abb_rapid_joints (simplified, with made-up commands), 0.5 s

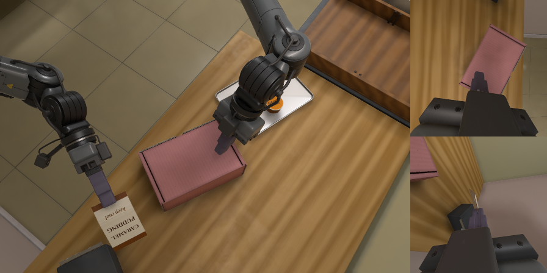R joints 9 41 -75 94 55 -27 -47, 459 -229 987, 92 -2 -39, 39 -2 92, 0. L joints 12 -1 -6 77 -67 -64 -2, 466 46 968, 11 -41 -91, -97 -26 0, 0. Torso joints 757. Base. Camera 708 -153 1721, -34 22 -91, 49 87 2
T_ROB_R: MoveAbsJ [8.7,40.8,-74.7,93.8,55.2,-26.7,-47.0], v10, fine, tool0;
T_ROB_R: g_MoveTo 0.2;
T_ROB_L: MoveAbsJ [11.9,-0.9,-6.3,77.1,-67.1,-64.1,-1.9], v10, fine, tool0;
T_ROB_L: g_MoveTo 0.0;
Set_torso [756.6];
Set_base [0.0,0.0,0.0];

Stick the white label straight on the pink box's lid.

T_ROB_R: MoveAbsJ [6.9,25.8,-78.9,91.4,65.7,-28.1,-61.8], v300, fine, tool0;
T_ROB_R: g_MoveTo 0.3;
T_ROB_L: MoveAbsJ [11.9,-0.8,-6.4,77.1,-67.0,-64.0,-2.0], v10, fine, tool0;
Set_base [0.0,0.2,0.0];
